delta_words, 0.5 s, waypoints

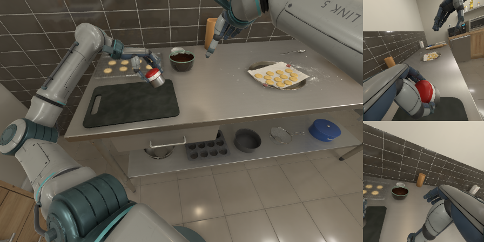R 100 181 481, -27 90 33, 37 -22 90, 90, tips 15 -5 122, 21 99 120, 4 100 123, -12 100 119, -28 98 100. L -111 320 530, 44 88 -17, -75 26 -61, 53, tips 16 -14 122, 21 -81 123, 3 -83 123, -13 -77 119, -27 -77 107. Camera 475, 0 75 66, 100 0 0

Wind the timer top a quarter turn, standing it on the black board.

R right 0 ccw 1 open 1t500500500i500500500m500500500r500499500l500500500 L left 26 down 55 near 2 tipaway 8 cw 4 tipleft 18 close 14t500467490i500521497m502513497r501506499l500500500
